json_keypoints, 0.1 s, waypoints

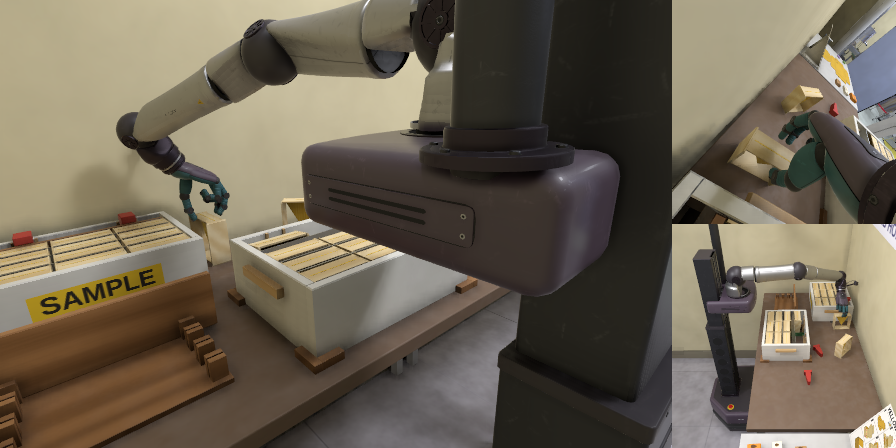R 716 75 901, 0 -3 -100, 4 -100 3, 47, tips 15 16 124, 23 78 125, 6 78 125, -10 40 66, -22 39 59. Base. Camera -186 383 1145, 75 -59 -31, -63 -78 -5
{"arm": {"points": [715.9, 79.1, 1020.5, 714.7, 108.5, 899.5, 717.6, 41.9, 901.7], "thumb": [14.6, 16.1, 124.2], "index": [23.5, 77.8, 125.2], "middle": [5.8, 77.6, 125.5], "ring": [-9.9, 40.4, 65.8], "little": [-21.7, 39.4, 59.4]}, "base": [0.0, 0.0, 0.000]}

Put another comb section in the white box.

{"arm": {"points": [716.8, 79.3, 1012.8, 715.1, 108.5, 891.7, 718.3, 42.0, 894.0], "index": [24.3, 76.4, 125.3], "middle": [5.8, 77.7, 125.5], "ring": [-10.0, 40.5, 65.7], "little": [-21.0, 39.7, 58.5]}, "base": [0.4, 0.3, 0.000]}
